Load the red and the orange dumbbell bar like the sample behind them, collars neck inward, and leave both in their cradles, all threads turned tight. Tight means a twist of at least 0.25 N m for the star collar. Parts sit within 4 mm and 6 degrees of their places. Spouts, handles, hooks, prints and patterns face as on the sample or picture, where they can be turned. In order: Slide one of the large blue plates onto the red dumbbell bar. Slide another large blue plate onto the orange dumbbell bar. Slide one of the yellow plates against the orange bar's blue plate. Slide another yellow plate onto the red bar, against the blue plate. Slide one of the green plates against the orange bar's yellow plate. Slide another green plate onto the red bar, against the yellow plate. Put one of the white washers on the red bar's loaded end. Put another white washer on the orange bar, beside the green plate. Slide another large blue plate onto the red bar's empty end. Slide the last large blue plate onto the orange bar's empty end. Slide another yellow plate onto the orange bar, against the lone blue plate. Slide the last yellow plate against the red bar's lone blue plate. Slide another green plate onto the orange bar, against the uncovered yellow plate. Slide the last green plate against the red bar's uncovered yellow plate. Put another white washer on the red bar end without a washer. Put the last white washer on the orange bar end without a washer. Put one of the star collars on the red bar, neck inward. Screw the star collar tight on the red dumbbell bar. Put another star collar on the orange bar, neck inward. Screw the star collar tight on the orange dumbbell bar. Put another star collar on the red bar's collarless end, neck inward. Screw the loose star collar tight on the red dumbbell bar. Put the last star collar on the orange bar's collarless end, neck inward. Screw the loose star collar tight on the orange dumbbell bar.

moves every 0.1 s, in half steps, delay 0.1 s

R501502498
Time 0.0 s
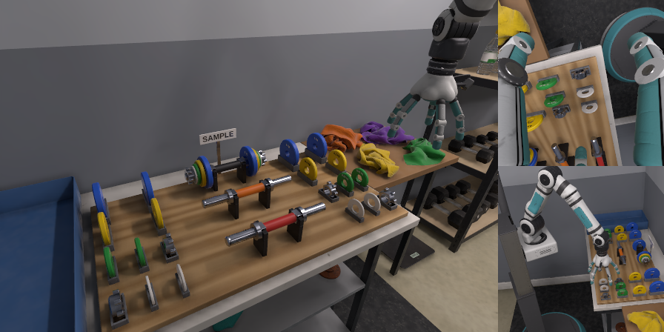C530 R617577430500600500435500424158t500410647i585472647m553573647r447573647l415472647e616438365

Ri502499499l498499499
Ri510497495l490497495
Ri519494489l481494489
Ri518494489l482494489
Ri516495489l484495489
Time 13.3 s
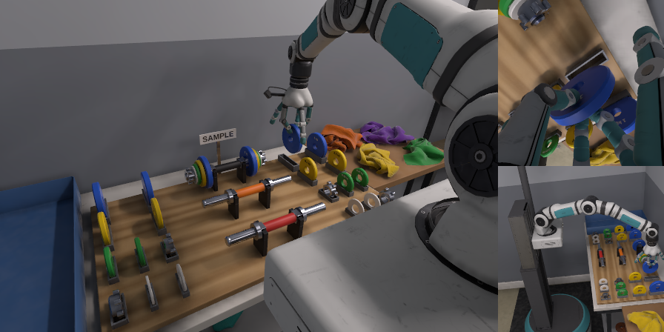C530 R541598481499600502588500547011t500484646i591470645m506510646r494510646l409470645e554500385

R520468403498500499500
R521478398
R522484394
R523488392m492475482r509475482
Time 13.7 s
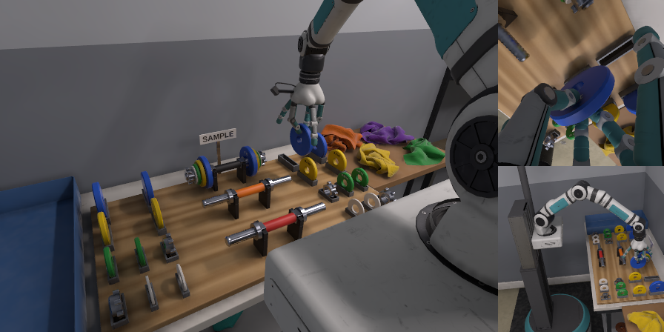C530 R545591461499600502588500547011t500484646i591470645m506510646r493510646l409470645e556477372

R523494392
R521498391498500499500
R521502393
R522510394
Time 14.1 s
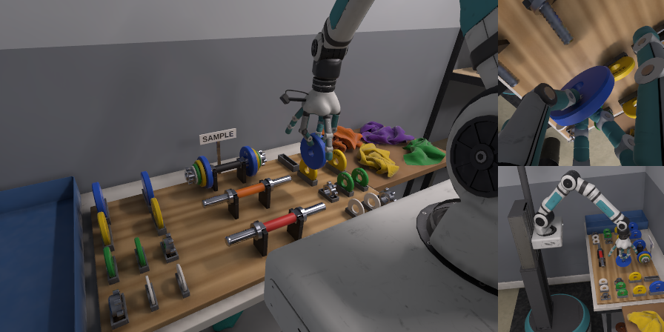C530 R550590437499600502588500547011t500484646i591470645m506510646r493510646l409470645e558463359

R523522398496500499500
R522536402
R517554419
R513570439m493474482r508474482
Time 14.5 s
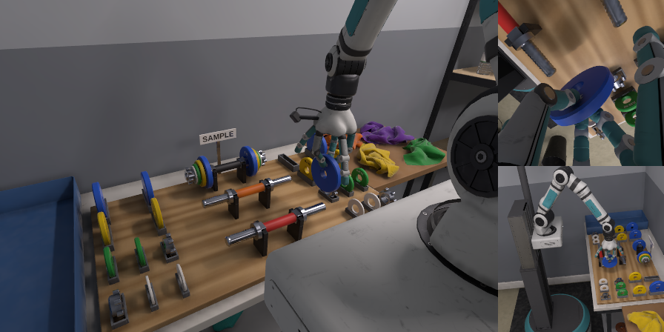C530 R555596414500600500588500547011t500484646i591470645m506510646r493510646l409470645e560457350

R509566463
R505550485
R501526496
hold
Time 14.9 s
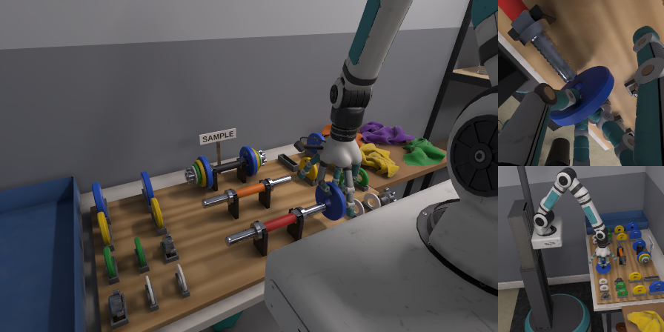C530 R557610406500600500588500547011t500484646i591470645m507510646r493510646l409470645e560461356

hold
hold
hold
hold
